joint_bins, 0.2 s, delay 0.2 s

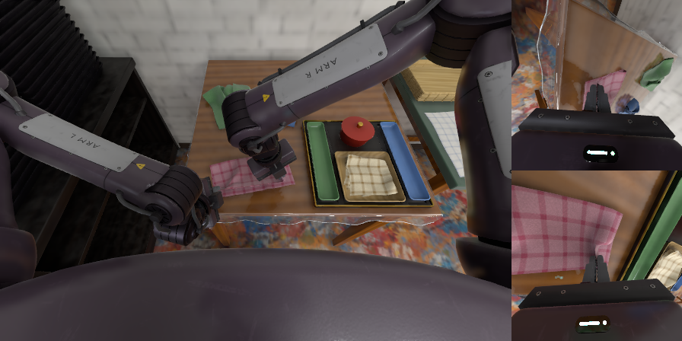R joints 114 2 -124 107 -72 11 -16, 406 -70 734, 11 -32 -94, 40 -85 33, 2. L joints 94 34 -124 143 -70 -63 114, 355 112 726, 64 -13 -76, 76 21 61, 2. Torso joints 555. Base. Head 0 60. Camera 122 1 1249, 50 0 -87, 0 -100 0

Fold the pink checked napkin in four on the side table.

124 137 129 132 134 122 137 8 126 126 129 128 124 127 132 8 128 128 128 128 128 128
